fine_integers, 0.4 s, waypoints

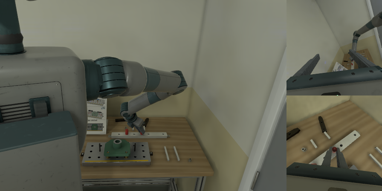R 499 -605 43, 21 -52 -83, -93 -38 0, 18. L 597 49 616, 4 -100 -7, -94 -1 -35, 128. Base. Camera -497 -53 805, 80 -44 -41, -46 -89 6
49948,-60489,4283,22587,-15189,6929,1840,59670,4928,61551,11004,-15143,14511,12800,0,0,0

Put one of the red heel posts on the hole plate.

47641,-59477,8145,23519,-14174,7273,4,59665,4918,61557,10992,-15141,14525,12800,6,7,3
